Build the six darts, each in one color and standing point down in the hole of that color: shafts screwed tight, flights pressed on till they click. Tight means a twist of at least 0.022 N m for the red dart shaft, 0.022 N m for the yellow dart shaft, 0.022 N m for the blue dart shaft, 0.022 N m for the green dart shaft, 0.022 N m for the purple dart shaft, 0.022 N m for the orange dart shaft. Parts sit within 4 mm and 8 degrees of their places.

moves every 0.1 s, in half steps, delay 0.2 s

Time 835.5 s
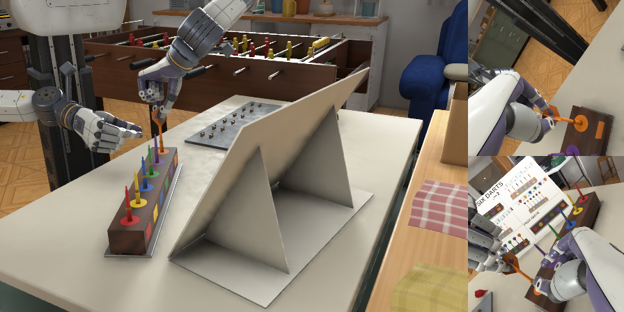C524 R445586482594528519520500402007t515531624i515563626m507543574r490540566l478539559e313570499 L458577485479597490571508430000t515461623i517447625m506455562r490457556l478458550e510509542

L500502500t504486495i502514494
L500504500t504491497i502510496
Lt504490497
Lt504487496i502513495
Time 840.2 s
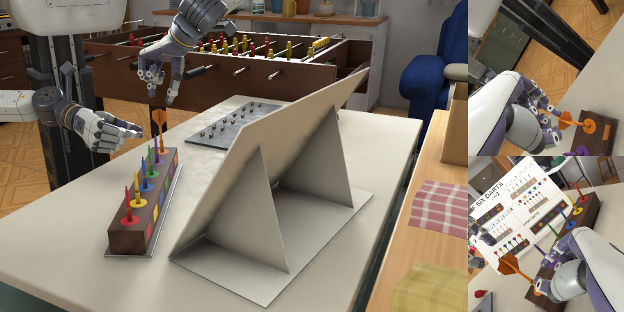C524 R445586482594528518519500402007t515531624i515563626m507543574r490540566l478539559e313570500 L460566487480597490572508431028t515483624i515423625m506457574r490459566l479461559e512504545

R498500462500524500500 L565526566490472492500
R498500462498522500500 L573528575490468492500
R498500472498518500500 L575528576490466492500e528490627
R498498482500512500500 L575528578492466489500
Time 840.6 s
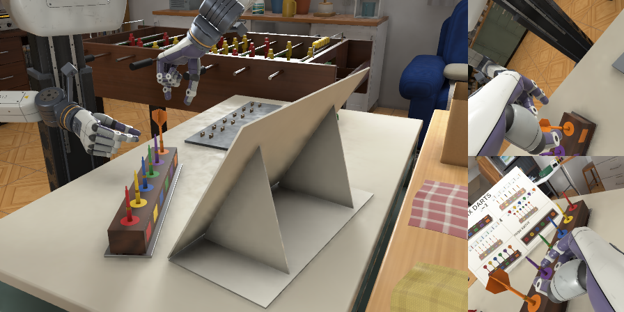C524 R445586475596527506506500400007t515531624i515563626m507543574r490540566l478539559e315572504 L470570496486597482582501443028t515483624i515423625m506457574r490459566l479461559e520504561

L575530578492466489500
L573528575492466489500
R500502500 L573530575493466487500
L573530575493466487500
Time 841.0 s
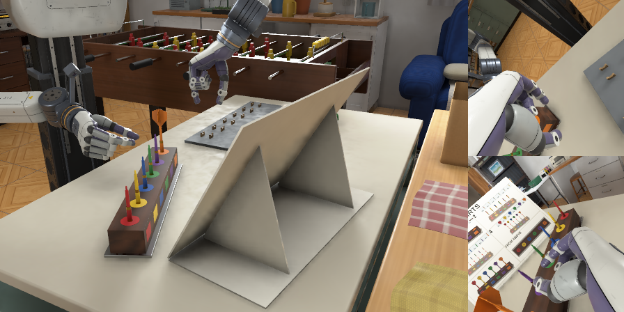C524 R444586470596527498498500400007t515531624i515563626m507543574r490540566l478539559e317574506 L486576512498597474593492464028t515483624i516424625m506457574r490459566l479461559e523503587

L573530575495466487500
L575530576495466487500
L575530576497466486500
L575530574497466486500e469486576
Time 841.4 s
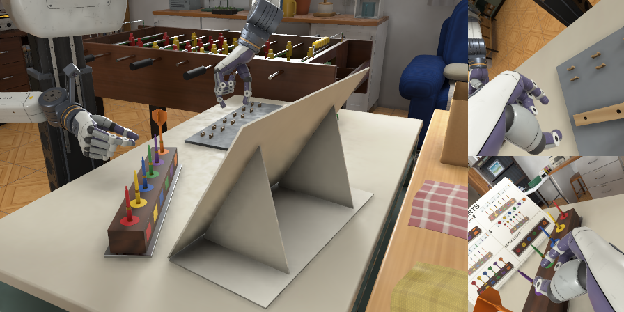C524 R444586470596527498498500400007t515531624i515563626m507543574r490540566l478539559e318574506 L501582528514595471598482489028t515483624i516424625m506457574r490459566l479461559e520502610

L575530574497466484500
L574530572499466484500
L567528566500470488500
L558522555500474490500
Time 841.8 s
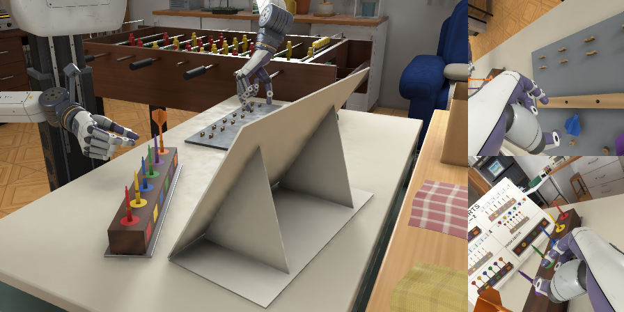C524 R444586470596527498497500400007t515531624i515563626m507543574r490540566l478539559e318574506 L518588543530592474595473514028t515483624i516424625m506457574r490459566l479461559e513500626

L541516541500480492500
L526512525501486494500
L513506512
hold
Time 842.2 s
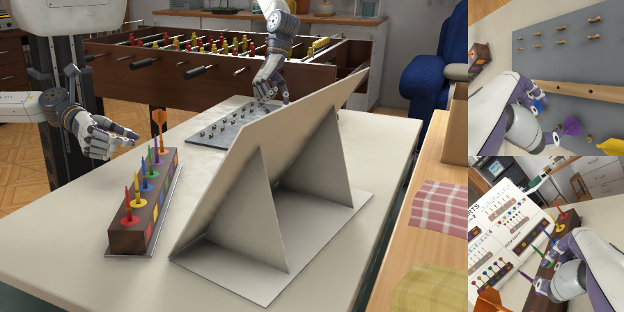C524 R444586470596527498497500400007t515531624i515563626m507543574r490540566l478539559e318574506 L530593555541589480589466531028t515483624i516424625m506457574r490459566l479461559e509499634

hold
L498500500
L500500500498500498500
L502506502493502497500
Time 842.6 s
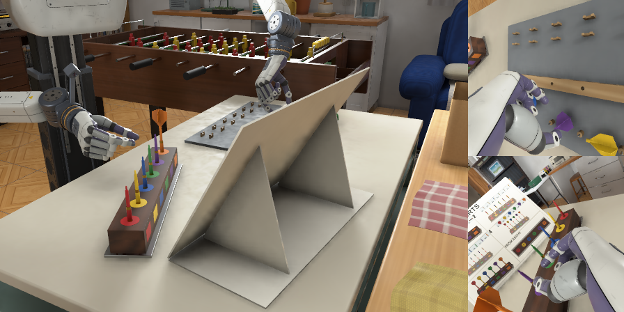C524 R444586470596527497497500400007t515531624i515563626m507543574r490540566l478539559e318574506 L532594557543588482587464534028t515483624i516424625m506457574r490459566l479461559e508499635

L504516501487504499500
L511526502479508496500
L517534503474510495500
L518534500478508494500
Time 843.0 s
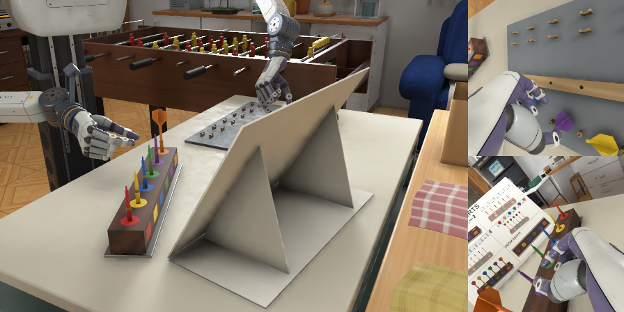C524 R444586470596527497497500400007t515531624i515563626m507543574r490540566l478539559e318574507 L532596557544587475587466534028t515483624i516424625m506457574r490459566l479461559e508499635

L517532494487504497500
L514526491493502497500
L510522490
L507514493
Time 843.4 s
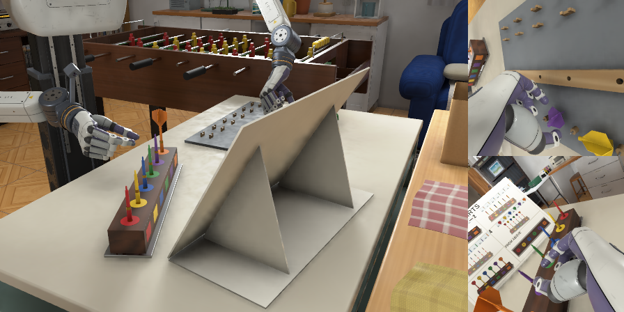C524 R444586470596527497497500400007t515531624i515563626m507543574r490540566l478539559e318574507 L536602556545581462588467534028t515483624i516424625m506457574r490459566l479461559e509500634

L504508497
L502504500
hold
hold
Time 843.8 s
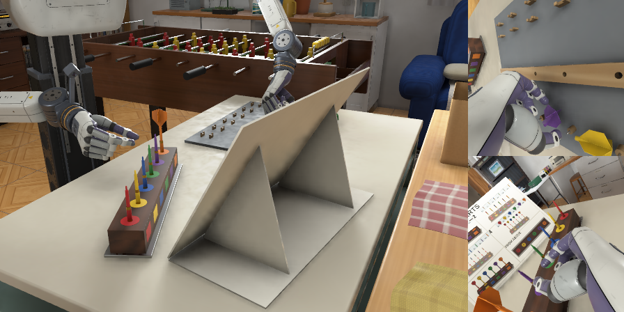C524 R444586470596527497497500400007t515531624i515563626m507543574r490540566l478539559e318574507 L537604555545581462588467534028t515483624i515424625m506457574r490459566l479461559e510501632

Lt500495500i500504500
hold
Li500504500
Lt500497500i500504500
Lt500497500i500504500
Lt500497500i500505500
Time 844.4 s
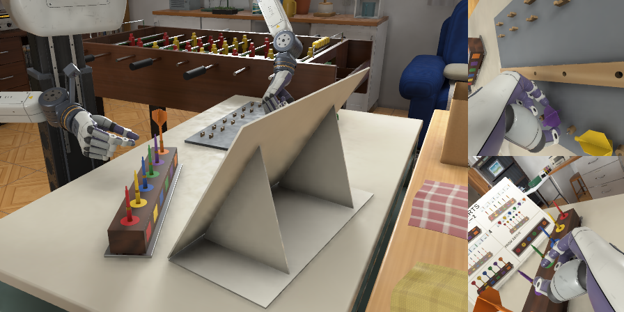C524 R444586470596527497497500400007t515531624i515563626m507543574r490540566l478539559e318574507 L537605554545581462588467534022t515479624i515427625m506457574r490459566l479461559e511502631

Lt500497500i500505500
Lt500497500i500505500
Lt500497500i500505500
Lt500501500i500505500
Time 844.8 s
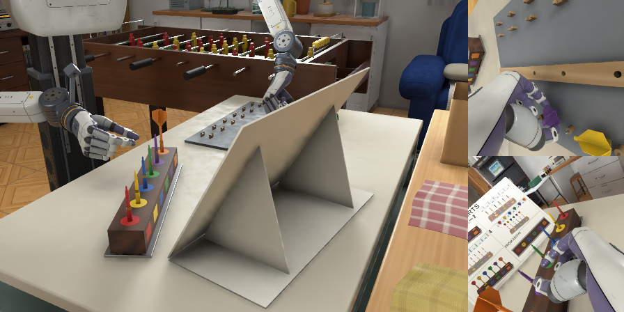C524 R444586470596527497497500400007t515531624i515563626m507543574r490540566l478539559e318574507 L537605555545581462588467534016t515476624i515432625m506457574r490459566l479461559e511502631

Li500505500
Li500505500
Li501505500
Lt500501500i501505500
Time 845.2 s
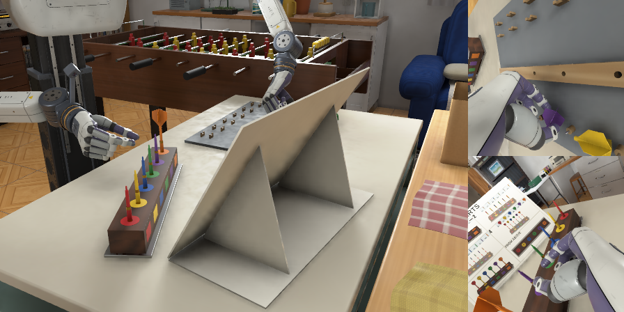C524 R444586470596527497497500400007t515531624i515563626m507543574r490540566l478539559e318574506 L537605555545581462588467534013t515475624i515438626m506457574r490459566l479461559e511502631

Li501505500
Li501505500
Li500505500
Lt500496500i500503499
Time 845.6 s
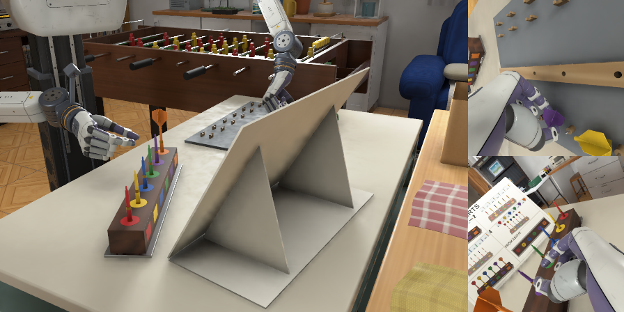C524 R444586470596527497497500400007t515531624i515563626m507543574r490540566l478539559e318574506 L537605555545581462588467534011t515476624i516444626m506457574r490459566l479461559e511502631

Lt501490499i501508497m500500499r500500498l500499499
Lt500494500i501503499m500500501r500501500l500499500
Lt500495500
Lt500496499i501504499m500499500
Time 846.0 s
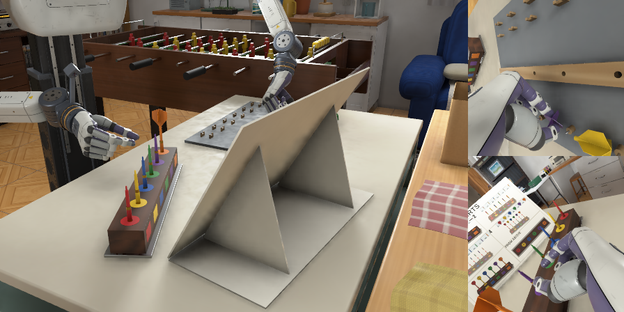C524 R444586470596527497497500400007t515531624i515563626m507543574r490540566l478539559e318574506 L537605555545581462588467534004t515473624i517451625m506457574r490459566l479461559e511502631

Lt500491498i501509496m500500497r500499498l500500498
Lt501488496i502514494r500500497
L500498500t501492498i502509496m500500497l501500497
L500494500t501496499i501505498m500500497r500500497l501499498
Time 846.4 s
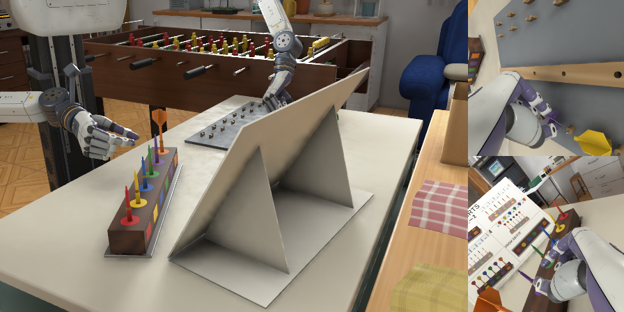C524 R444586470596527497497500400007t515531624i515563626m507543574r490540566l478539559e318574507 L537605555545581462588467534002t515471624i518453624m506456573r490460566l478460559e511502631

L500486500t501495499m500500497r500500497l501499498
L500474500t502493498i499502499m500500497l500500498
L502468500t502492498m500500497r500499497l500500498
L502468500
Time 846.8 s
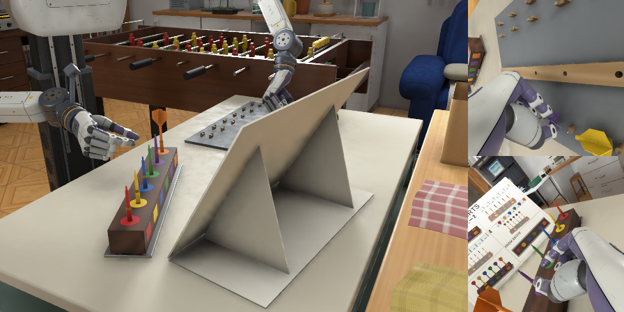C524 R444586470596527497497500400007t515531624i515563626m507543574r490540566l478539559e318574507 L537604555545581462588467534002t515473624i518456623m506457569r490460562l479460556e510501632

L500478500m500499498l500499499
Lt502491498r500499499l500499499
Lm500499499r500499499
Lm500500499r500499499l500500499
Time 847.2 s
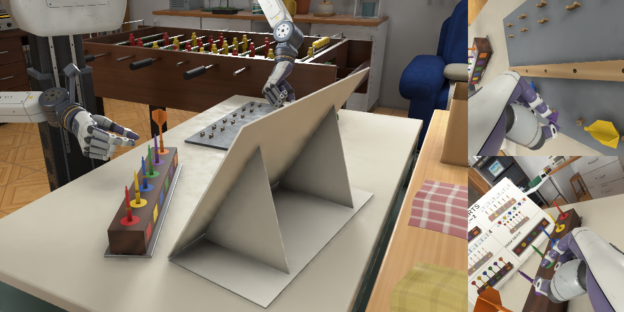C524 R444586470596527498497500400007t515531624i515563626m507543574r490540566l478539559e318574507 L537598555545581462588467534002t515473624i518456623m506456566r490459559l479460554e508499635

L500500500t502490498r499499499
L495498495500498502500t502486497i501507497m500500499
L489496488503496504500t503481495i502512495m500500499r500499499
L476492472507494505500t503481494i503513494m500500498r500499499l500499499
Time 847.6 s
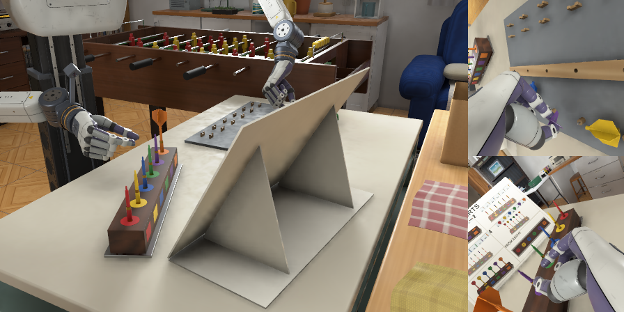C524 R444586470596527497497500400007t515531624i515563626m507543574r490540566l478539559e318574507 L537597555545581462588467534002t515472624i518455623m506456565r490458558l478459552e508499635

L462488455509492506500t503480494r500499498
L447482440512488510500t503479493i503514493m500499499
L436480429517484513500
L431478422517482515500i503515492e536504435
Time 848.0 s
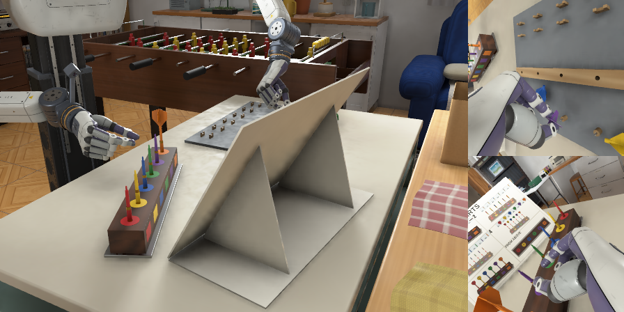C524 R444586470596527497497500400007t515531624i515563626m507543574r490540566l478539559e318574507 L533596549544584467588468537000t515471624i518455623m506456563r490457557l478458552e510500633

L430478420517482515500i503517492e536500427
L432476420517482515500t504480494i504518491
L428478421518482517500t504480493
L430478420516482517500t504478493
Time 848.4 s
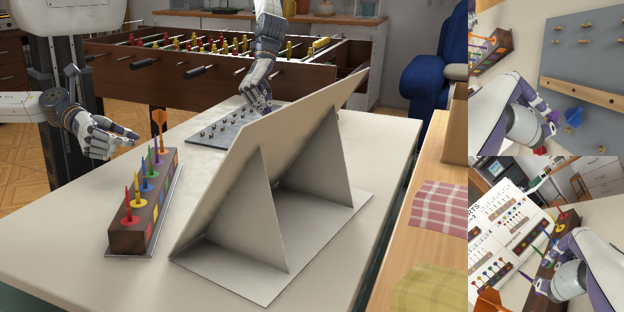C524 R444586470596527497497500400007t515531624i515563626m507543574r490540566l478539559e318574507 L517591533538591484585472544000t515469623i518455624m506455563r490457556l478458551e516501621

L428478421516482517500t504477492i504518491
L431478422516482517500l501500499
L430478420514482518500t504476492i504519490e512496401
L432478420514482518500
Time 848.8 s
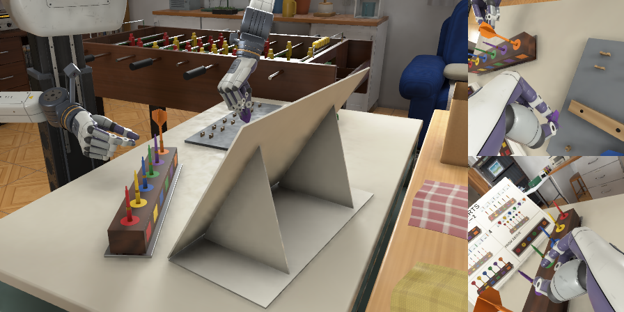C524 R444586470596527497497500400007t515531624i515563626m507543574r490540566l478539559e318574507 L502587517528596499582477552000t515470624i518455623m506455563r490457556l478458551e522502603

L430478420514482518500
L431480422514484520500t504475491i504520489
L433480424512484518500
L433480422512482518500t505474490i504521488
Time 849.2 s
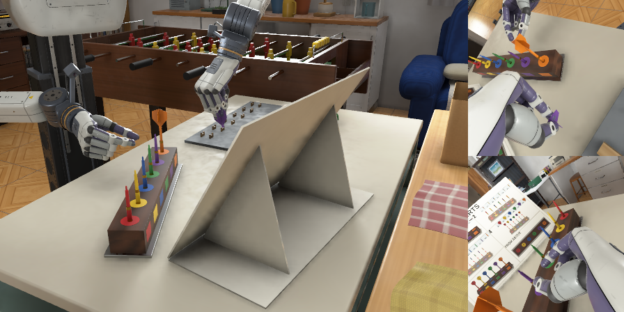C524 R444586470596527497497500400007t515531624i515563626m507543574r490540566l478539559e318574507 L487582501515598512578481560000t515470624i518455623m506455563r490457556l478458551e523502582

L431480422512482518500
L430480420512482520500
L433480424510484520500
L438480429510484518500
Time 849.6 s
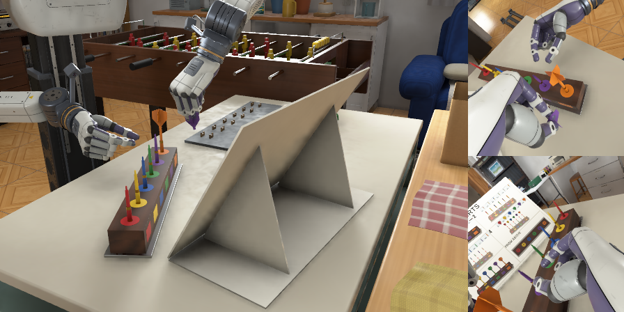C524 R444586470596527497497500400007t515531624i515563626m507543574r490540566l478539559e318574507 L473578485499597523572485567000t515469624i518455624m506455563r490457556l478458550e520504564

L444484436510484516500
L455488450507488513500
L468492466504492509500
L484494481
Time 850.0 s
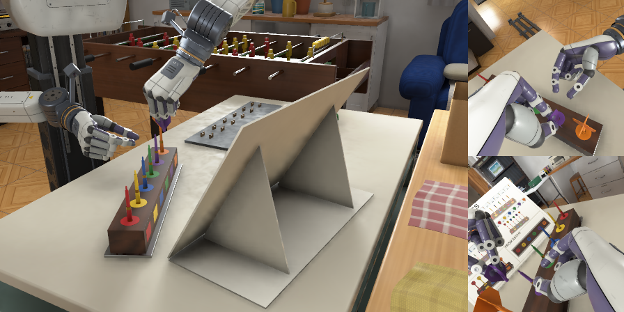C524 R444586470596527497497500400007t515531624i515563626m507543574r490540566l478539559e318574507 L460574471484594529566488574000t515469624i518455624m506455563r490457556l478458550e514506548

hold
hold
hold
L500500500
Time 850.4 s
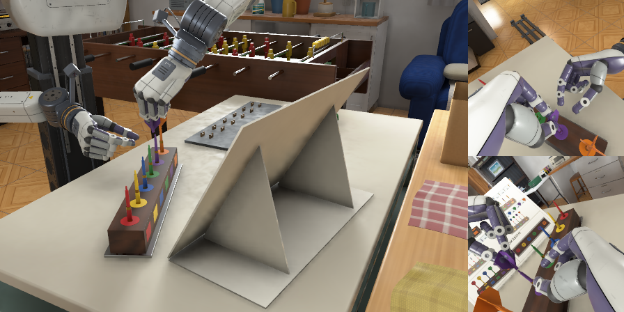C524 R444586470596527497497500400007t515531624i515563626m507543574r490540566l478539559e318574507 L456573467480593530565489576000t515469624i518455624m506455563r490457556l478458550e511507544

hold
L500500502494500499500
L501500506487500499500
L504502507485500497500
L501502506485500497500e512490520
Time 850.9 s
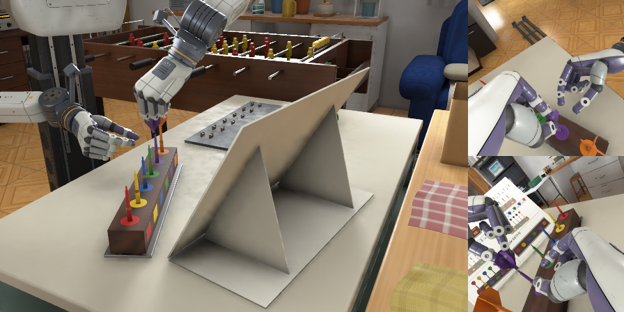C524 R444586470596527498497500400007t515531624i515563626m507543574r490540566l478539559e318574507 L456573467481594527565491576000t515469624i518455624m506455563r490457556l478458550e512507544

hold
L500500500
L500500500
Lt506474490
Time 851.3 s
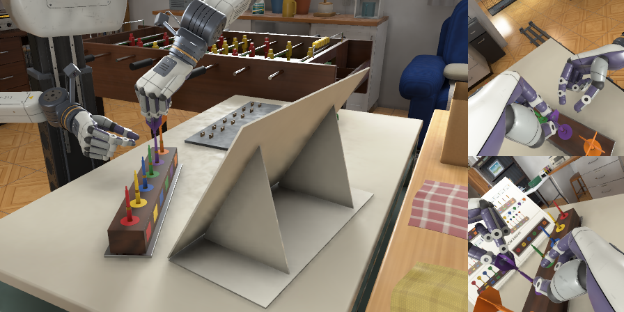C524 R444586470596527498497500400007t515531624i515563626m507543574r490540566l478539559e318574506 L457574468482597519564496576000t515469624i518455624m506455563r490457556l478458550e514506548

hold
L500502502
L500504502
L500506500
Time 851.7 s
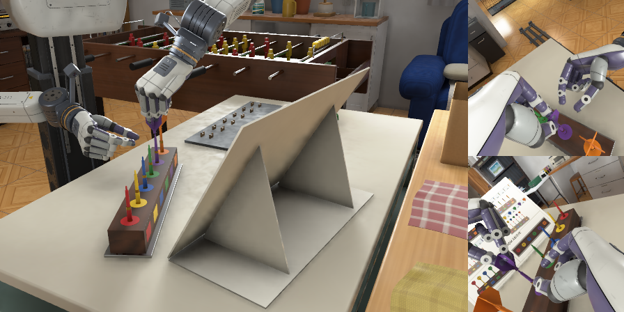C524 R444586470596527498497500400007t515531624i515563626m507543574r490540566l478539559e318574506 L457574468482596519564496576000t516469624i518455624m506455563r490457556l478458550e514506548

L500508500
L500510500
L500512500
L500516500
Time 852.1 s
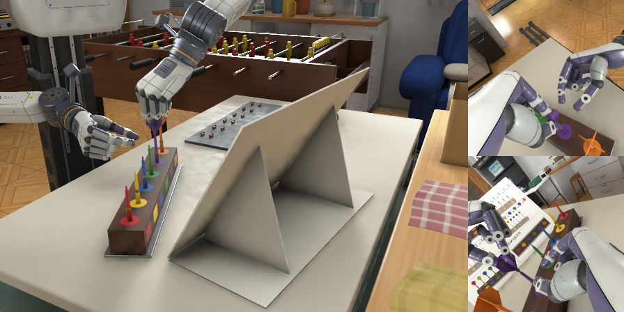C524 R444586470596527497497500400007t515531624i515563626m507543574r490540566l478539559e318574506 L457575468482596519564496576000t516469624i518455624m506455563r490457556l478458550e514506548

L500518502
L500520502500502500500
L502520502
L502512500
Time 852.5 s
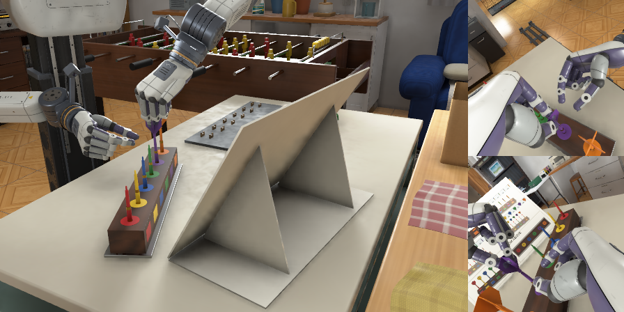C524 R444586470596527497497500400007t515531624i515563626m507543574r490540566l478539559e318574506 L457576468482597519564497576000t516469624i518455624m506455563r490457556l478458550e514507548

L500508502
L500502502
L502498500
L502496500
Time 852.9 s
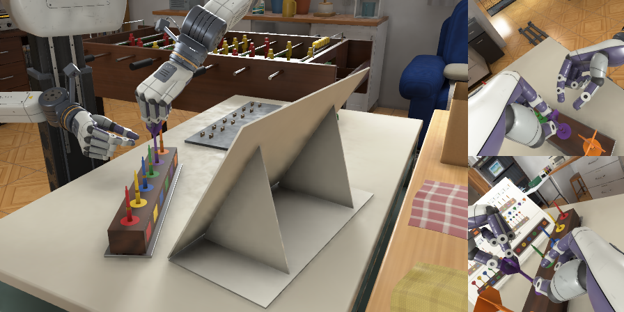C524 R444586470596527497497500400007t515531624i515563626m507543574r490540566l478539559e318574506 L457577468482597519565497576000t516469624i518455624m506455563r490457556l478458550e514508548

L500496500
L500498500
L500502500
hold
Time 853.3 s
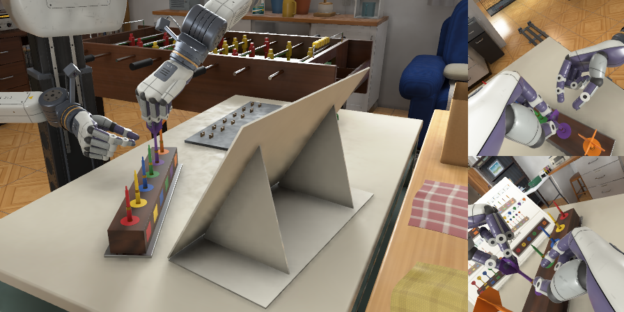C524 R444586470596527498497500400007t515531624i515563626m507543574r490540566l478539559e318574506 L457576468482596519565497576000t516469624i518455624m506455563r490457556l478458550e514507548

hold
hold
Lt504486496i502511495
Lt501500500i500501500
Lt500502500i500498501
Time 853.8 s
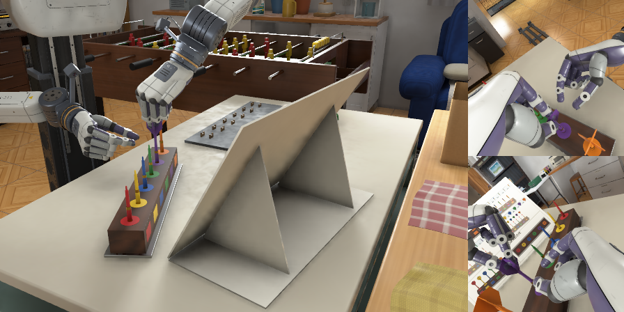C524 R444586470596527497497500400007t515531624i515563626m507543574r490540566l478539559e318574506 L457576468482597519565497576000t516469624i518455624m506455563r490457556l478458550e514508548

Lt500504500i500497501
Lt500509500i499486501m500501503r500501502l500501501
Lt500522499i498468499m500502506r500500504l501502505
Lt500519500i498470500m500502507r500501504l500501504
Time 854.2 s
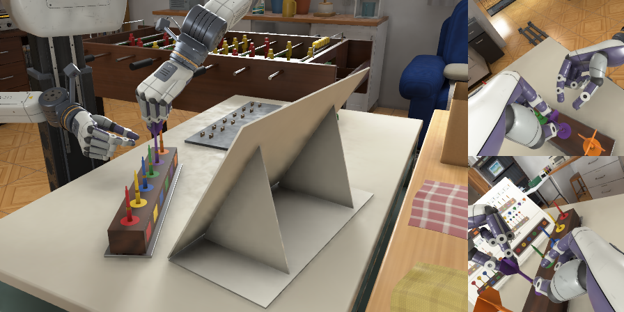C524 R444586470596527497497500400007t515531624i515563626m507543574r490540566l478539559e318574506 L457576468482597519565497576003t515472624i518452624m506455563r490457556l478458550e514508548

Lt500508500i499481500m500502505r500503504l501502504
Lt499495501i499496501m500500505r500503504l500501504
Lt500492500r500500503l500501504
Lm500499503r500499504l500500504
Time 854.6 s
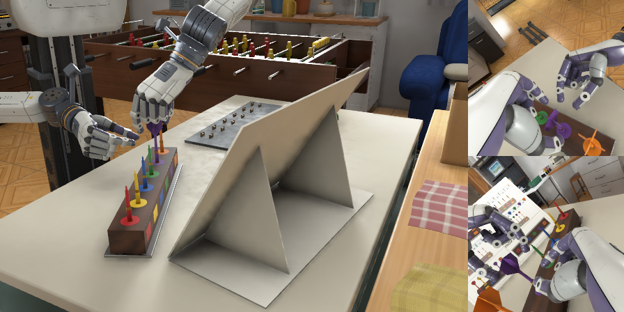C524 R444586470596527497497500400007t515531624i515563626m507543574r490540566l478539559e318574506 L457576468482597519565497576036t515491624i516422625m506457570r490458560l478460555e514508548

Lr500500502l501500502
Lt500499500r500500502
Lr500501501
hold
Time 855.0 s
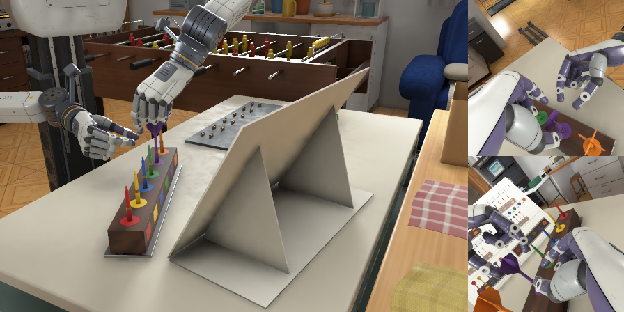C524 R444586470596527497497500400007t515531624i515563626m507543574r490540566l478539559e318574506 L457576468482597519565497576028t515483624i515423626m506456574r490459565l479461559e514508548

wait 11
L500496500
L502486498
L503470495
L503454495
L504454497
L504462497
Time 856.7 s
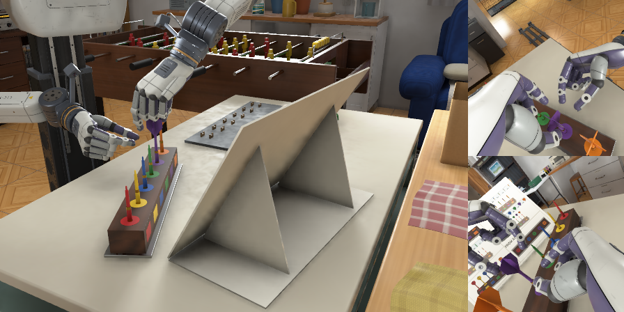C524 R444586470596527497497500400007t515531624i515563626m507543574r490540566l478539559e318574506 L457573468482597519565497576028t515482624i515423626m506456574r490460566l479461559e514506548

L502478498
L502490498
hold
hold
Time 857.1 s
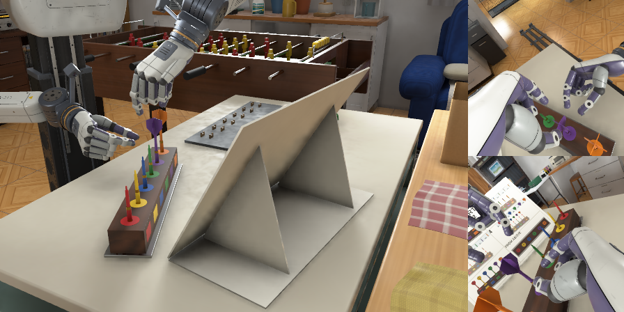C524 R444586470596527497497500400007t515531624i515563626m507543574r490540566l478539559e318574506 L458566467482597519565497576028t515482624i515423626m506456574r490460566l479461559e515502548

hold
L510500508502500500500
L522500518504502499500
L540500535508502500500
L555500548513504501500
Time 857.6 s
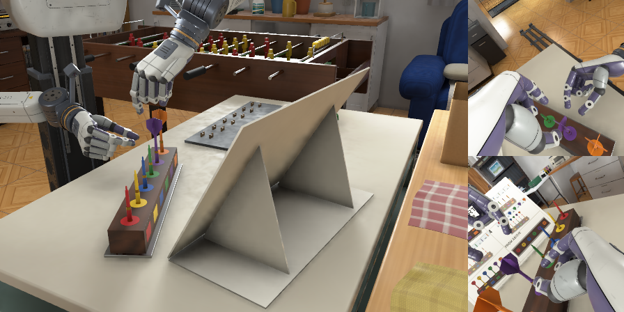C524 R444586470596527497497500400007t515531624i515563626m507543574r490540566l478539559e318574506 L458565468482596520565496576028t515482624i515423626m506456574r490460566l479461559e515502549

L572500561517506503500
L579500567519506504500
L584502570519506504500
L584502572519506502500
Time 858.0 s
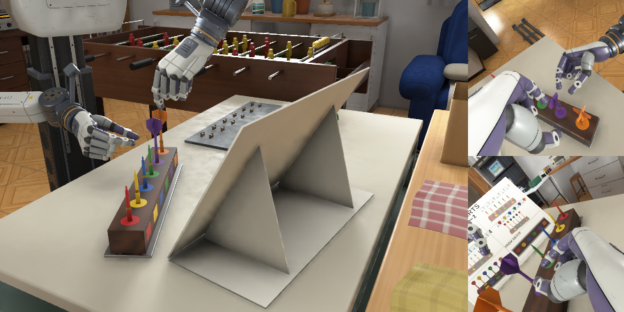C524 R444586470596527498497500400007t515531624i515563626m507543574r490540566l478539559e318574506 L469565477483594528567491573028t515482624i515423626m506456574r490460566l479461559e518502556

L584502572520508500500
L584500572520508500500
L582500571520506500500
L582504569521506502500
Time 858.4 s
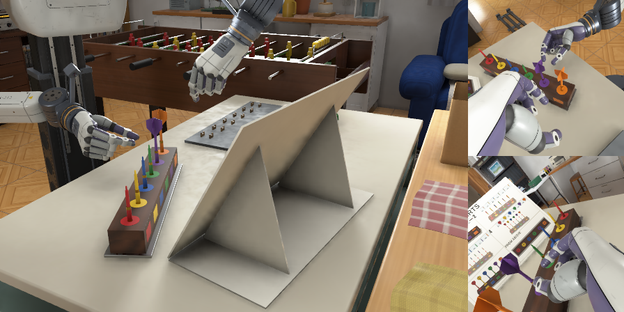C524 R444586470596527498498500400007t515531624i515563626m507543574r490540566l478539559e318574506 L487565493482589541571483569028t515482624i515423626m506456574r490460566l479461559e521502567

L579516565518506500500
L574532562518506500500
L565552556516506499500
L557568549514506499500
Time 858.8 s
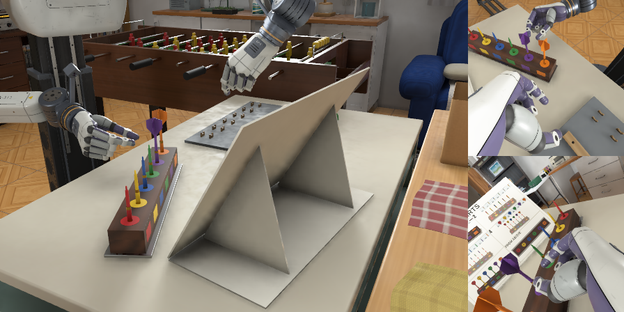C524 R444586470596527498497500400007t515531624i515563626m507543574r490540566l478539559e318574506 L503566508483583553573475563028t515482624i515423626m506456574r490460566l479461559e522501573

L552584546512504500500
L550590543512504500500
L545582538510504498500
L539572533510504498500
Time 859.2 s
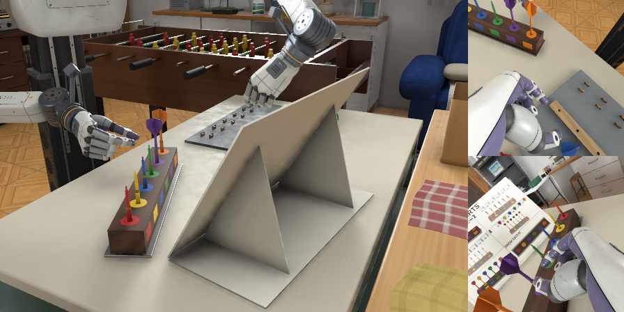C524 R444586470596527497497500400007t515531624i515563626m507543574r490540566l478539559e318574506 L516579519485577562576468557028t515482624i515423626m506456574r490460566l479461559e522507573

L528552525
L517532515504502499500
L507514507
L502506502
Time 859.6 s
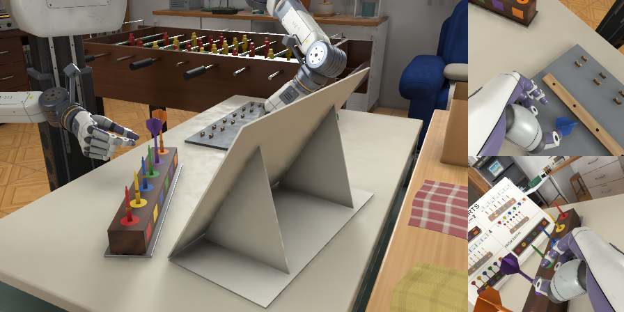C524 R444586470596527497497500400007t515531624i515563626m507543574r490540566l478539559e318574506 L524594526486573567577465554028t515482624i515423626m506456574r490460566l479461559e520515569

hold
hold
L499508506
L497516515502500502500
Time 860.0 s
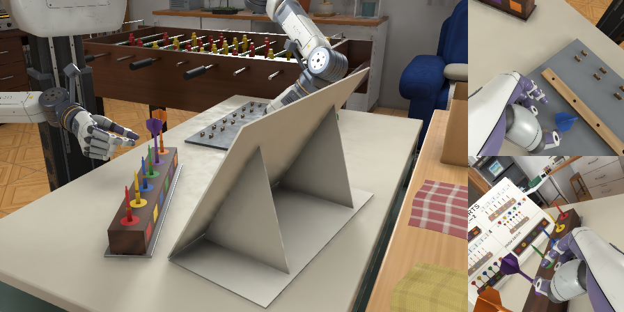C524 R444586470596527497497500400007t515531624i515563626m507543574r490540566l478539559e318574506 L525596527487572568577464553028t515482624i515423626m506456574r490460566l479461559e519516568

L495528526503500504500
L496532529503500504500
L496532529
L495526526
